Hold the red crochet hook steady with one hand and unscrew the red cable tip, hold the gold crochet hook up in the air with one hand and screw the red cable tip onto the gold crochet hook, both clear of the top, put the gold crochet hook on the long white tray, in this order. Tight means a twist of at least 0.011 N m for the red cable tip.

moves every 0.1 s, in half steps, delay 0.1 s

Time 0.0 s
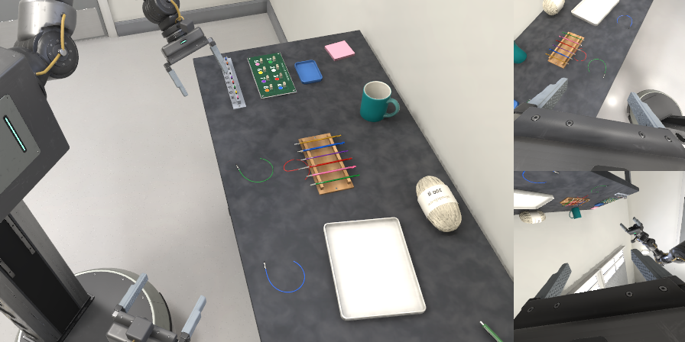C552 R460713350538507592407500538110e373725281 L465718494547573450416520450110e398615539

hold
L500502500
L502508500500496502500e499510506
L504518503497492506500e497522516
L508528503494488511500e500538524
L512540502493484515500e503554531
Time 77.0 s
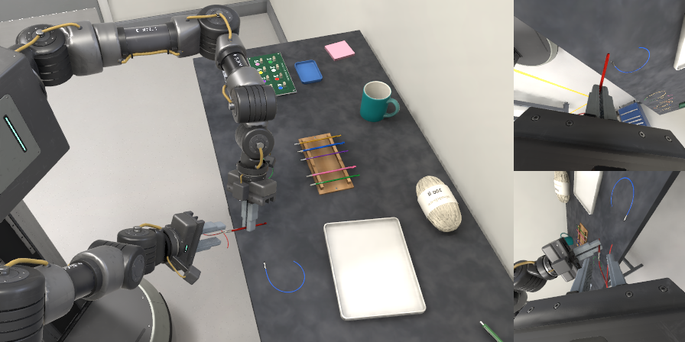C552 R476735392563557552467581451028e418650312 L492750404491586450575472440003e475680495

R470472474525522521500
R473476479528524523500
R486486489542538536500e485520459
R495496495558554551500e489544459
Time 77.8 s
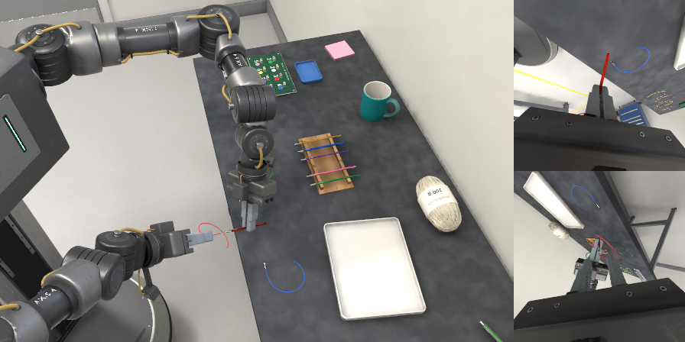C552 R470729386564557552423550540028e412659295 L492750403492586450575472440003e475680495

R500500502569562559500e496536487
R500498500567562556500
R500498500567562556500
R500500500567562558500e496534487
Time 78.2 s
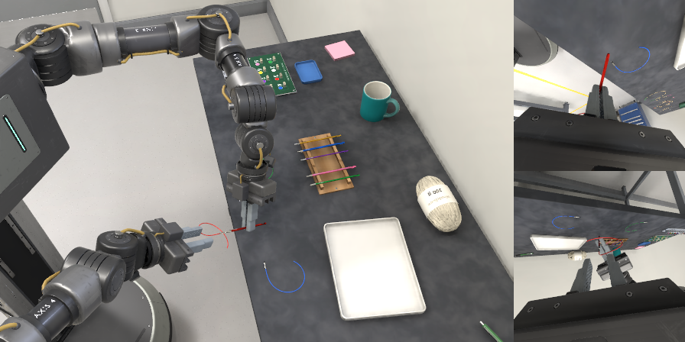C552 R470729386564557552444488582028e410667292 L491750403492586450575472440003e475680495

R500500500567562558500
R500498500569564559500
R498500500567562556500e493532493
R498500500567562556500
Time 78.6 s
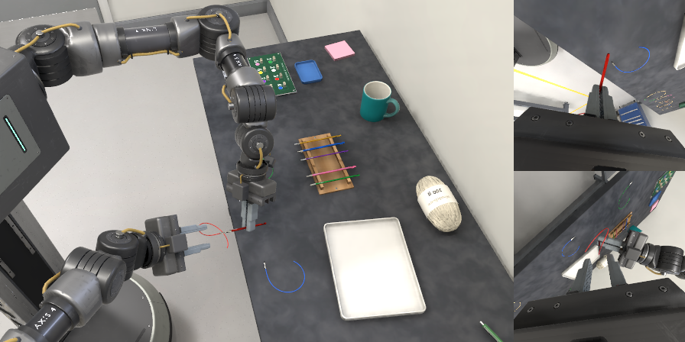C552 R470729386563557552491439578028e409672290 L491750403492586450575472440003e475680495

R500500500567562556500
R500500500567562558500
R500500500567562558500
R500500500569562559500e492534499
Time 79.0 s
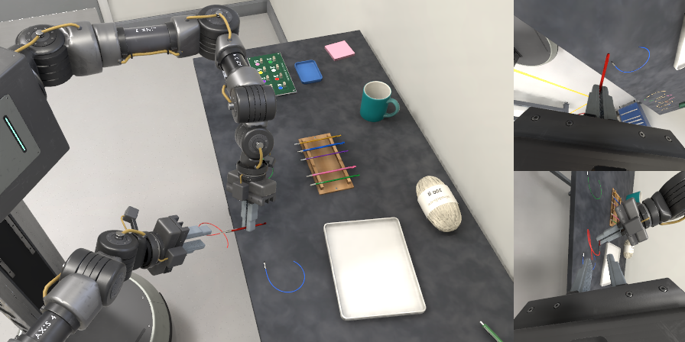C552 R470729386564557552548418531028e407680289 L491750403492586450575472440003e475680495

R500500500569562557500
R500500500567562556500
R498500500567562558500e493532503
R500500500567562558500
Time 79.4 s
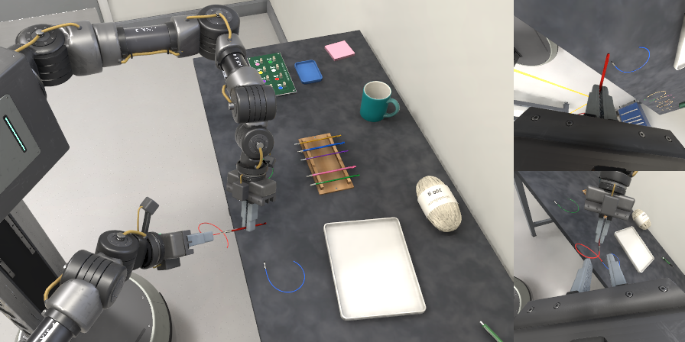C552 R470729386564557552577453458028e405689290 L491750403492586450575472440003e475680495

R500500500569562559500
R500502500569562559500e493534507
R500500500567562556500
R500498500567564558500
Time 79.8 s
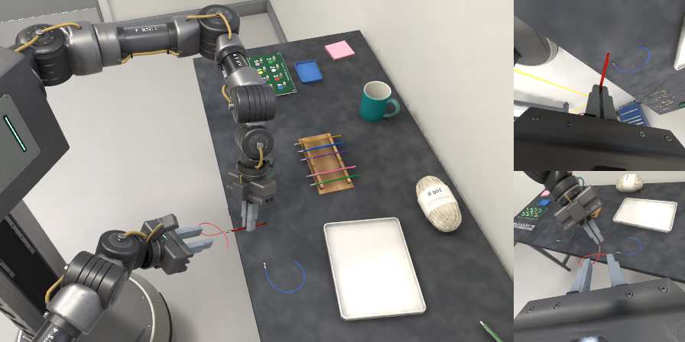C552 R470729386563557552555515418028e404696291 L491750403492586450575472440003e475680495

R498500502569564559500e494530509
R502502502565560556500
R510510510551546543500
R521518518536532529500
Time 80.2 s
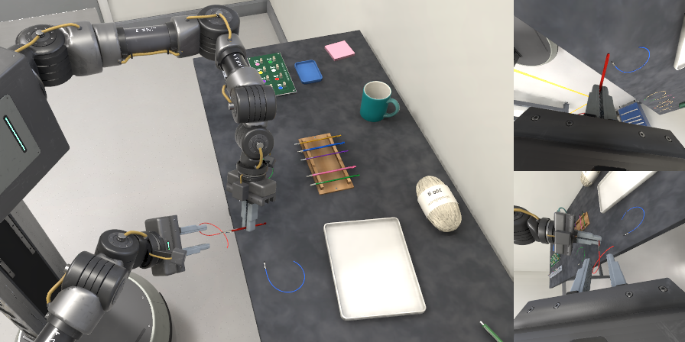C552 R470729387563557552501566425028e403703294 L491750403492586450575472440003e475680495

R526526523527524521500
R528526525523522520500
R525522521520518516500
R517516517514514513500
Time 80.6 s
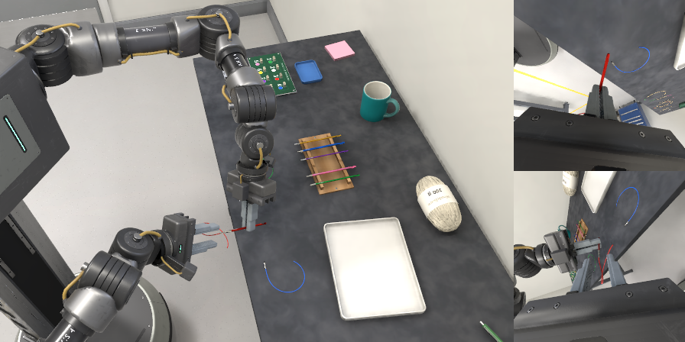C552 R475734391563557552480577440028e404708299 L491750403492586450575472440003e475680495

R510510510509508508500
R505504505506504503500
hold
R500500500
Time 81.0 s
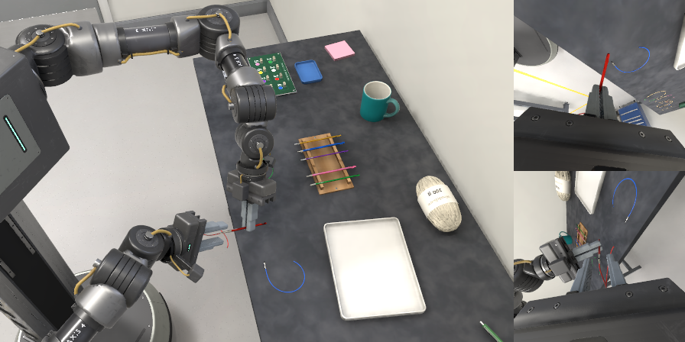C552 R478737393563557552471580447028e404711303 L491750403492586450575472440003e475680495

R500500500500500500500
R500500500500500500472
hold
hold
